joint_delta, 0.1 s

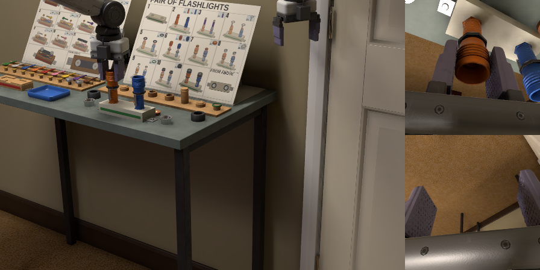R joints -48 3 0 132 0 -84 0, 103 -250 207, 0 -3 -100, 4 -100 3, 94. L joints 22 45 -82 101 31 -62 30, 269 230 107, 0 -1 -100, -62 -79 0, 34. Torso joints 761. Base. Camera -1505 541 609, 89 -29 -36, -31 -95 -1

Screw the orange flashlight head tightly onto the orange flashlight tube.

L511501485499502505456466 B500500500
